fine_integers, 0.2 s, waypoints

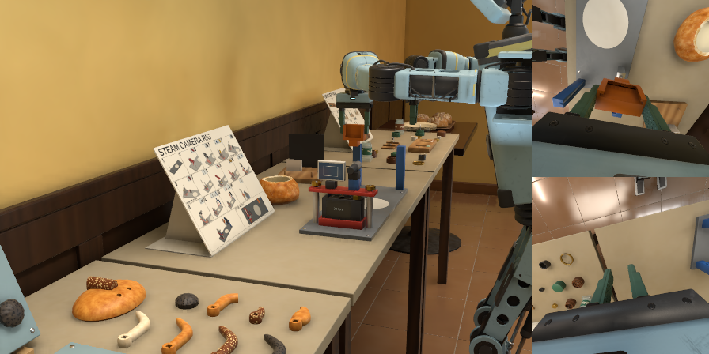R 382 -399 1059, 1 1 -100, -1 100 1, 27. L 510 -24 1073, -1 0 -100, 100 -1 -1, 70. Base. Camera -1 1937 1376, 38 -90 -22, -92 -39 -2
38174,-39876,105886,-126,31288,84,2738,51004,-2450,107271,-22304,-22020,70,6963,0,0,0

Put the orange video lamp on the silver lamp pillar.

38193,-39860,105908,-127,31283,91,2738,51145,-2874,104223,-22256,-22174,39,5964,3,1,0
